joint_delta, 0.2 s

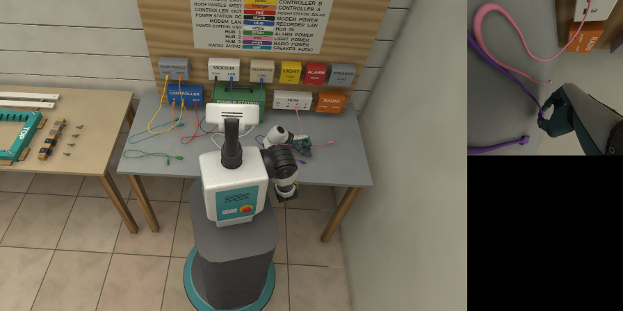R joints 6 15 87 -46 -97 30, 326 -483 848, -61 -48 -63, 60 -80 3, 5, tips 15 33 124, 16 61 125, 6 45 63, -10 41 57, -22 41 52. Torso joints 372. Base. Camera -588 123 2168, 59 -13 -80, -20 -98 1

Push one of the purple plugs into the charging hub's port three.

R490517534514481484495t500504499i500495499m500500500r500501499l500500500 B500500500
